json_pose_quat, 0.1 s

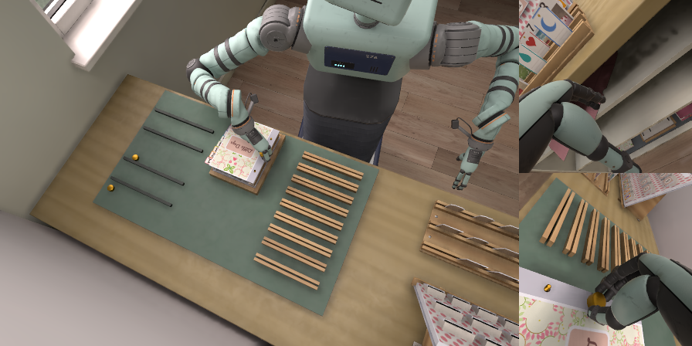R 415 -218 854, 0 0 -100, 57 82 0, 15, tips 12 25 104, 18 53 105, 4 52 105. L 287 384 720, -1 0 -100, -100 0 1, 81, tips 13 10 103, 18 -89 104, 3 -90 105. Base. Camera 837 -7 1832, -34 -19 -92, -26 96 -10
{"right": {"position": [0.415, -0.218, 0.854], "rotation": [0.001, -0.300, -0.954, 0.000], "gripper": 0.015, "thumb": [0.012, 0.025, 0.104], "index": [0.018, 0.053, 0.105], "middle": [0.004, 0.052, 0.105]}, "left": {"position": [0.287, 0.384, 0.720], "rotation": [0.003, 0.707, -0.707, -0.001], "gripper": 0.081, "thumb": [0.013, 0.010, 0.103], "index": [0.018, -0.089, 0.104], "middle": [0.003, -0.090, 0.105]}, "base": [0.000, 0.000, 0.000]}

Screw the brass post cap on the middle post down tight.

{"right": {"position": [0.414, -0.217, 0.854], "rotation": [0.001, -0.298, -0.955, 0.001], "gripper": 0.001, "thumb": [0.013, 0.028, 0.104], "index": [0.017, 0.051, 0.105], "middle": [0.004, 0.051, 0.105]}}
